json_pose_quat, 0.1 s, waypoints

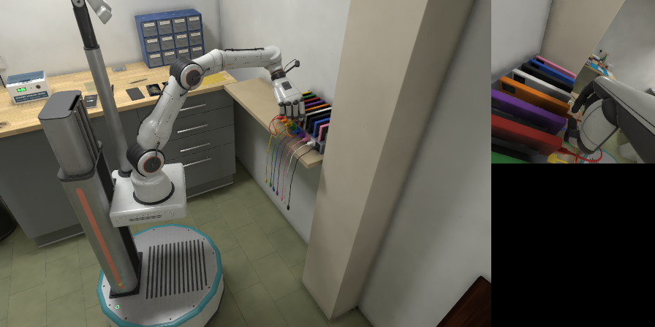R 705 140 989, 16 -8 -98, 17 -98 11, 5, tips 24 47 154, 26 84 156, 10 63 92, -14 59 82, -31 58 74. Base. Camera 271 -1060 1728, 13 78 -61, 98 -18 -1
{"arm": {"position": [0.705, 0.140, 0.989], "rotation": [0.048, 0.992, 0.089, 0.077], "gripper": 0.005, "thumb": [0.024, 0.047, 0.154], "index": [0.026, 0.084, 0.156], "middle": [0.010, 0.063, 0.092], "ring": [-0.014, 0.059, 0.082], "little": [-0.031, 0.058, 0.074]}, "base": [0.000, 0.000, 0.000]}

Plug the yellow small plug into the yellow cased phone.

{"arm": {"position": [0.704, 0.139, 0.993], "rotation": [0.044, 0.992, 0.088, 0.074], "gripper": 0.008, "thumb": [0.024, 0.046, 0.154], "index": [0.025, 0.087, 0.156], "middle": [0.009, 0.063, 0.097], "ring": [-0.014, 0.057, 0.087], "little": [-0.031, 0.057, 0.079]}}
